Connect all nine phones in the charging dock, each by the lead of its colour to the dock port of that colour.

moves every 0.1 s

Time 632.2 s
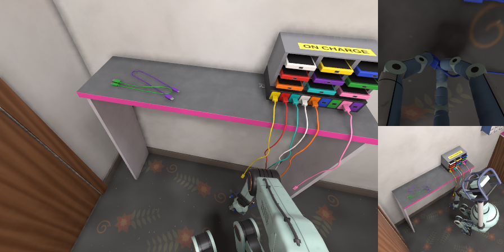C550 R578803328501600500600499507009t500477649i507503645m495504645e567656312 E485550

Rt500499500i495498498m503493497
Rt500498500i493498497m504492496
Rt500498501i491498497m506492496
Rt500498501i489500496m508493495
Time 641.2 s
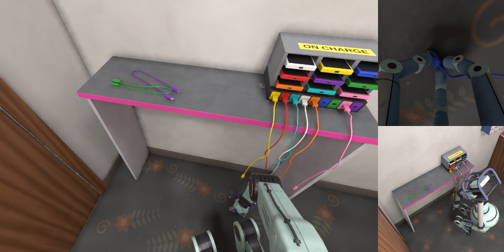C550 R579806327499600498600501504014t500478646i510505647m490506646e568660308 E485550

hold
Ri499500500m501500500
hold
hold
hold
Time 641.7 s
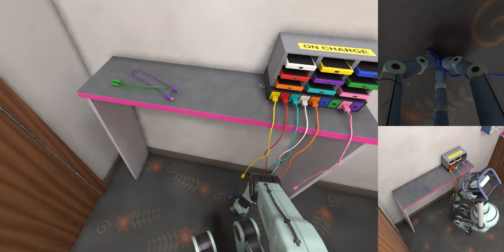C550 R579806327499600498600501504011t500481646i509505647m491505646e568660308 E485550

hold
Rt500508500i495497497m505497497
hold
Rm505497498
Rt500508499i496498498
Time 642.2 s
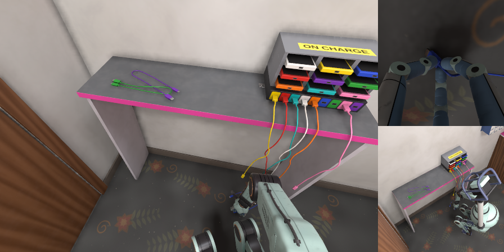C550 R579806327499600498600501504006t500485647i508504646m492505646e568660308 E485550

Rt500510498
Rt500513496m504497498
Rt500513495
Rt500512493i494495496m507493495
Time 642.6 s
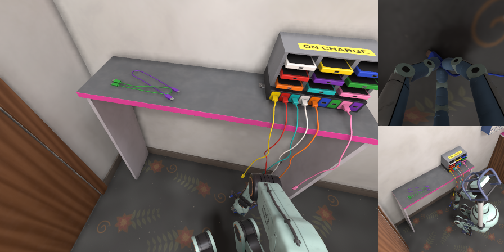C550 R579806327499600498600501504004t500491647i508506647m492507647e569660309 E485550

R500501499t500508493i490491494m510488492
Rt500503494i488488491m511486491
Rt500498497m511486491
Rt500495500i487489490
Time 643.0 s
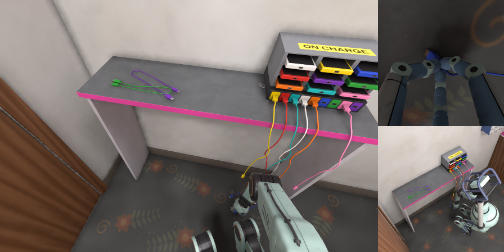C550 R579806327499600498600501504001t500491643i507501646m491503647e569660309 E485550

Rt500493504i486492490
hold
hold
hold
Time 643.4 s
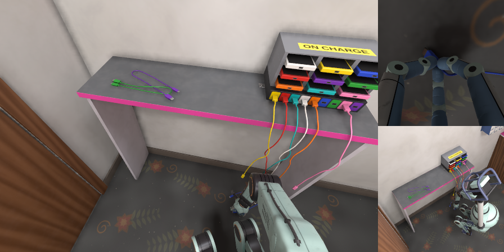C550 R579806327499600499600501504005t500484646i506499644m490500646e569660309 E485550

hold
hold
hold
hold
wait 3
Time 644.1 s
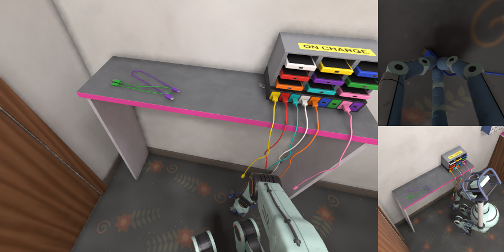C550 R579806327499600499600501504005t500484646i506498644m490500646e569660309 E485550

hold
R499500498
R498498498
R498498499
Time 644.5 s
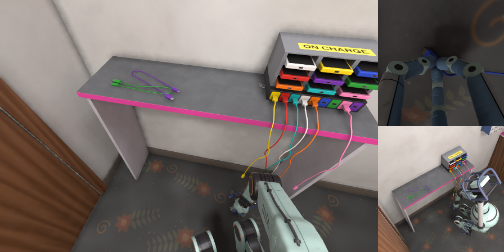C550 R579805327499600498600501503006t500483647i505498643m490498646e568659309 E485550

R498498499
R499498499t500510499i498509501
Rt500512499i498514502
Rt500512499i499514503
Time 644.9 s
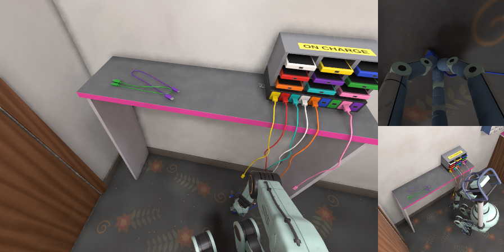C550 R578805327499600498600501504002t500487648i505502644m490501647e568658310 E485550

Rt500513496i497513501
Rt500509496i497505500
Rt500491499i506506500m495502500
Rt500491499i508503500m492503500
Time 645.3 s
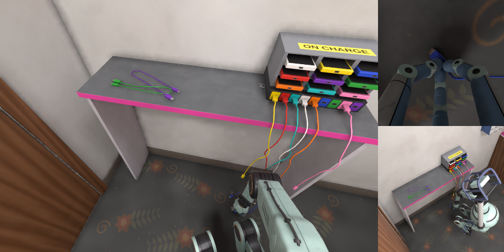C550 R578805327499600498600501504003t500493646i506509646m490504647e568658310 E485550

Rt500491498i509502499m492503499
Rt500488500i506499500m496503500
Rt500489501i502497500m501502500
Ri500497501
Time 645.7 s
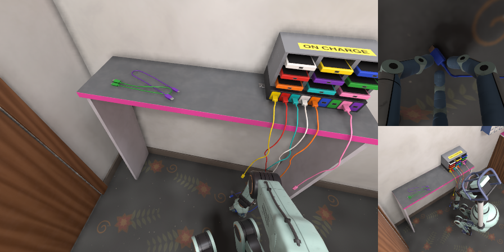C550 R578805327499600498600501504023t500477646i515510646m484507647e568658310 E485550

Rt500498501i499498501m502500500
hold
Ri499499500m501500500
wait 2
R500501501500504499500
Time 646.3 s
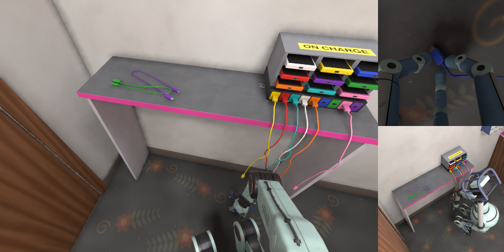C550 R578805327499600498600501504021t500475647i513508646m486508647e568658310 E485550

R500501501500507497500
R501501501501508497500
R501501501501508498500
R501502500500508497500
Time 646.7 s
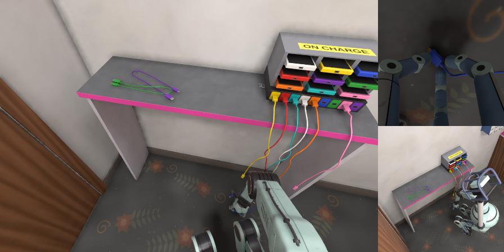C550 R579805327502600499600498492021t500475647i513508646m486508647e567659310 E485550

R502503500500507497500
hold
hold
hold
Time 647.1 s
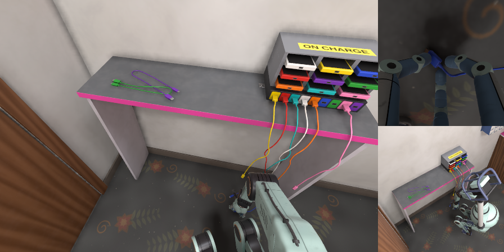C550 R579806327505600499599495486021t500475647i513508646m486508647e566660309 E485550

hold
hold
R500501500
R501502500
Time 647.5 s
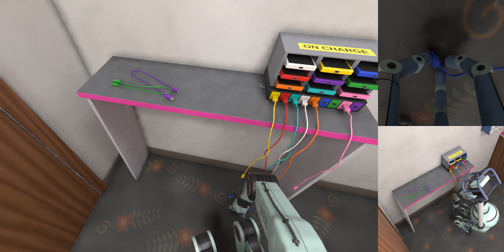C550 R579806327505600499599495486021t500475647i513508646m486508647e566660309 E485550

hold
hold
hold
Ri495497500m505497500
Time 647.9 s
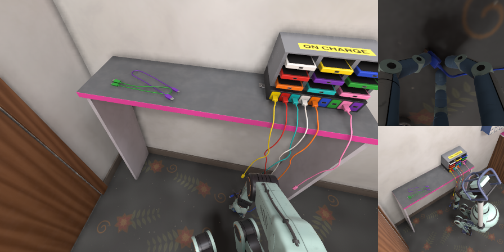C550 R580806327505600499599495486021t500475647i513508646m487507647e566660309 E485550

hold
hold
hold
Rm501500500
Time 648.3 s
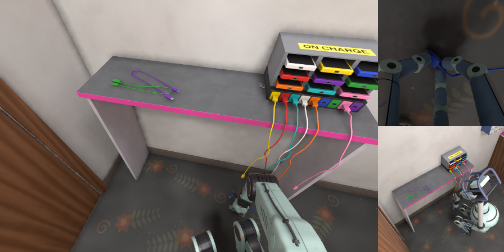C550 R580806327505600499599495486014t500475647i509505646m491505647e566660309 E485550

hold
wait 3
Ri494496496m506496496
hold
hold
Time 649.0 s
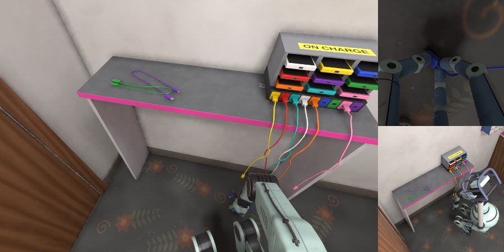C550 R580806327505600499599495486011t500475647i507502645m493502645e566660309 E485550

hold
Ri495499498
Rm505499498
hold
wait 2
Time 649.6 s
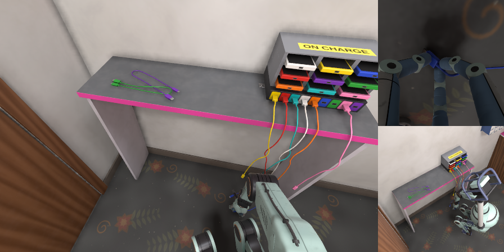C550 R580806327505600499599495486011t500475647i507502645m493502645e566660309 E485550

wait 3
Rt500506500
hold
Rt500507499m506499497
Rt500509498m510498495
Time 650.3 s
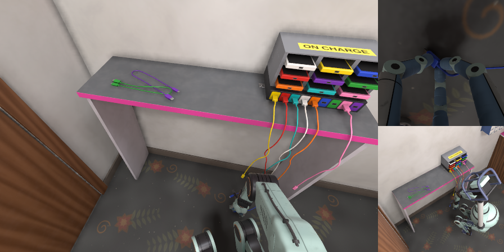C550 R580806327505600499599495486009t500479648i507503645m493503645e566660309 E485550

R500500500t500511497m514497492
Rt500511496m516496490
Rt500510495m516495490
Rt500508495
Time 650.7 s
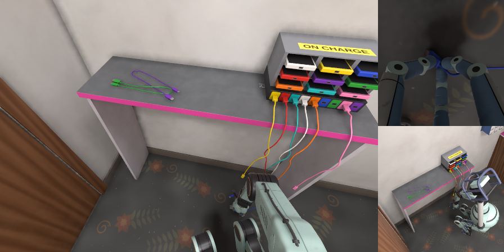C550 R579806328505600499599495486006t500484646i509505646m495505645e566660309 E485550

Rt500505496i490494495m515493490
Rt500501498i487493493m514492490
hold
hold
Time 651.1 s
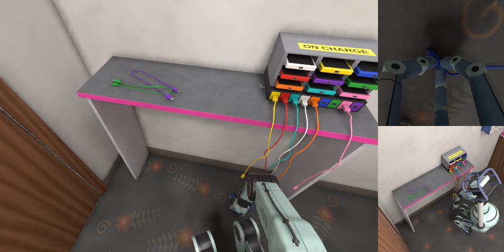C550 R580806328505600499599495486005t500483644i508503645m495503645e567660309 E485550

hold
Rt500506503i489497495m506497497
Rt500507503i485496492m508496495
Ri483496490m511494492
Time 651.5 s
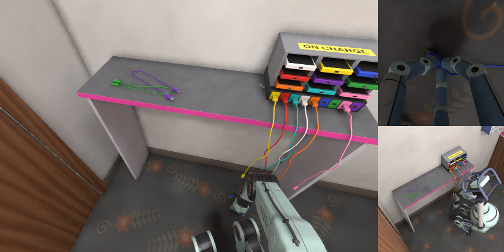C550 R579806328504600499599495486005t500485648i508505646m494505645e567660309 E485550

Ri488495493m514491490
Ri493496495m513490490
Ri494496496m513489490
hold
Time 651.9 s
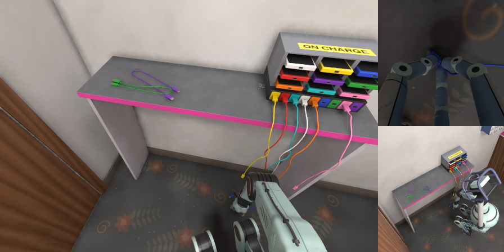C550 R579806328504600499599496486005t500485648i508505646m494505645e567660309 E485550

hold
hold
R501501497
R500500498i494496496m505494496
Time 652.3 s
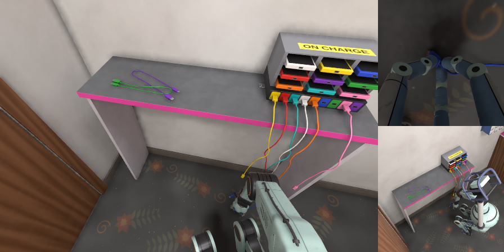C550 R579806328504600499599496486005t500485649i509505646m495504645e567659309 E485550

R499499498m508492494
R499498498m510490491
R500498498m512488490
Rm511487490
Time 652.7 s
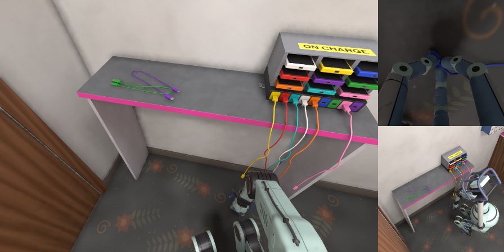C550 R579805328505600499599495486005t500484649i509504646m495503645e566658310 E485550

hold
hold
Rt500511495i493498497m506497496
Rt500516491m508495494
Rt500520488i489496494m510493492
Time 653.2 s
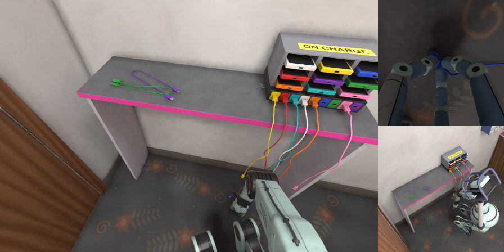C550 R579805328505600499599495486004t500487648i509505646m495505645e566658310 E485550

Rt500520487i486493491m513490490
Rt500519489i486491490m512488490
Rt500514494i487489491m510485490
hold
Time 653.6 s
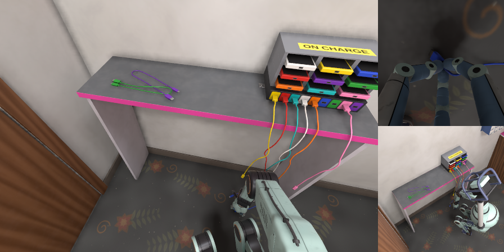C550 R579805328505600499599495486001t500496643i508508647m494508646e566658310 E485550

hold
Rt500489506
Rt500483508
Rt500481508i489490493
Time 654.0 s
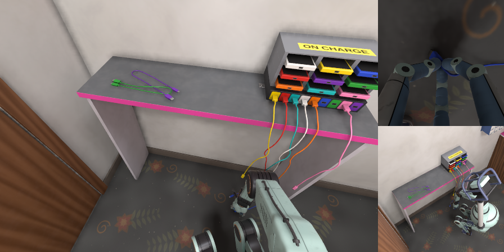C550 R579805328505600499599495486004t500486649i507504646m493503645e566658311 E485550

Rt500488504i490494493
Rt500504499i491499496m511492492
Rt500489499i507506501m492506501
Rt500492497i506506500m494506500
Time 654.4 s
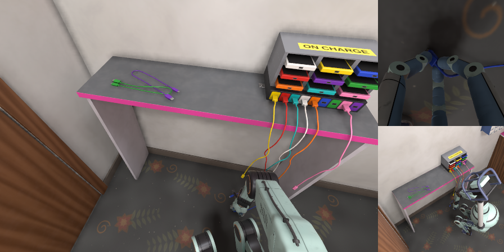C550 R579805328505600499599495486011t500474652i507500645m493499643e566658310 E485550

Rt500492497i506506500m494506500
Rt500491496i506505501m494506502
Rt500497498i503503502m497504503
Rt500501499i501502502m499503503
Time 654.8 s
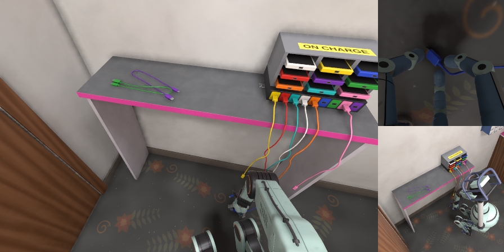C550 R579805327505600499599495486030t500463648i515507645m485506645e566658310 E485550

Rt500504499i499501501m501501502
Rt500503499m502500501
Rt500502499
Rm501500500
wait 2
